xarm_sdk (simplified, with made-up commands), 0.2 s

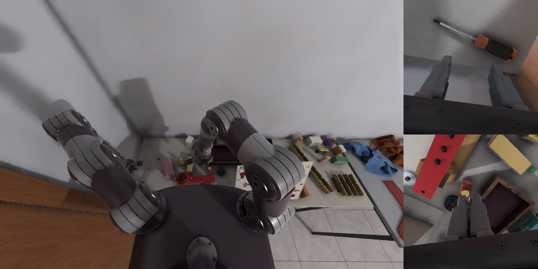R 330 -7 961, 0 -1 -100, 72 70 -1, 8. L 283 420 894, 0 -1 -100, -100 0 0, 56. Base. Head 0 56. Camera 21 9 1726, 55 -1 -83, 0 -100 1
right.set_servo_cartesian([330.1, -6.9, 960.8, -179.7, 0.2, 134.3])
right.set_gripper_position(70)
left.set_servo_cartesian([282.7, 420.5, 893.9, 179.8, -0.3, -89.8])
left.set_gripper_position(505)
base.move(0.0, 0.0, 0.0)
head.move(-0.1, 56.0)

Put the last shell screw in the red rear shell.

right.set_servo_cartesian([326.7, -9.7, 961.9, -179.8, 0.2, 134.3])
right.set_gripper_position(0)
left.set_servo_cartesian([279.5, 417.8, 896.1, 179.9, -0.2, -89.8])
base.move(-29.2, -24.5, 0.1)
